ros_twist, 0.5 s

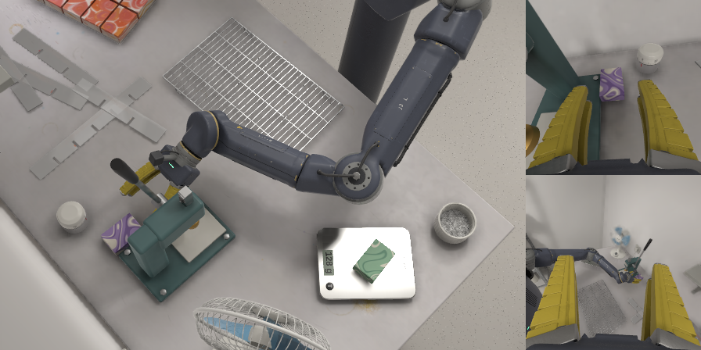R 406 -120 647, 31 91 -28, 95 -31 3, 110. L 820 189 67, 87 17 -45, 19 -98 0, 77. Camera 899 764 1488, -23 -32 -92, -85 52 3

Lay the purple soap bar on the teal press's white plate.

right_twist: {linear: {x: 0.000, y: 0.000, z: 0.000}, angular: {x: 0.00, y: 0.00, z: 0.00}}
right_gripper: {position: 0.110}
left_twist: {linear: {x: 0.045, y: 0.012, z: -0.016}, angular: {x: 0.00, y: 0.00, z: 0.00}}
left_gripper: {position: 0.077}
